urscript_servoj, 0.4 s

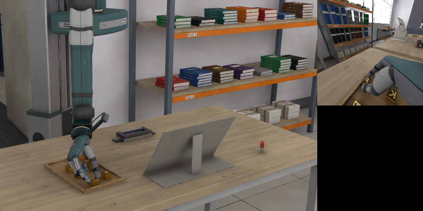R joints 60 90 87 -49 54, 384 -482 31, 64 -12 -76, -18 -98 0, 11, tips 15 28 124, 15 64 125, 7 43 72. Torso joints 935. Base. Camera 1154 -1647 676, -41 87 -29, 90 43 2
servoj([1.0413, 1.5687, 1.5109, -0.8563, 0.9502])
rq_move(225)
set_thumb([0.015, 0.028, 0.124])
set_index([0.015, 0.064, 0.125])
set_middle([0.007, 0.043, 0.072])
set_torso([0.935])
set_base([0.000, 0.000, 0.0000])

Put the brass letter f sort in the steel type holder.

servoj([1.0331, 1.4957, 1.4917, -0.6142, 0.6510])
rq_move(255)
set_thumb([0.016, 0.033, 0.124])
set_index([0.016, 0.059, 0.124])
set_middle([0.007, 0.043, 0.069])
set_base([0.000, 0.000, 0.0003])
